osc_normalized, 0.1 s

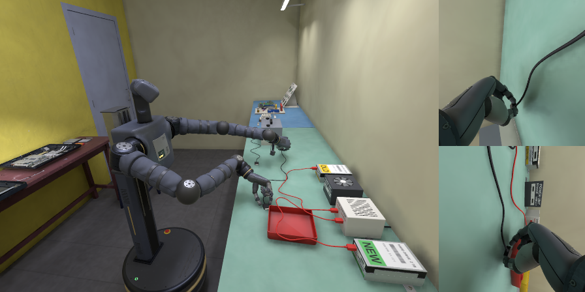R 654 -94 17, 23 -68 -69, 95 32 0, 17, tips 15 25 125, 15 69 126, 6 44 74, -10 40 66, -22 39 59. L 729 458 43, -11 71 -70, -99 -15 0, 2, tips 12 -34 123, 17 -57 124, 7 -45 63, -10 -43 56, -22 -42 51. Base. Camera 706 -928 627, -26 89 -37, 96 26 -6

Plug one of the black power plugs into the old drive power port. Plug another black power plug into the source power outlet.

[0.003, -0.001, -0.003, 0.000, 0.000, 0.000, 0.66, 0.000, 0.000, 0.000, 0.000, 0.000, 0.000, 0.000, 0.000, 0.000, 0.000, 0.000, 0.000, 0.000, 0.000, 0.000, 0.000, 0.000, 0.000, 0.000, 0.000, 0.000, 1.00, 0.000, 0.000, 0.000, 0.000, 0.000, 0.000, 0.000, 0.000, 0.000, 0.000, 0.000, 0.000, 0.000, 0.000, 0.000, 0.000, 0.000, 0.000]
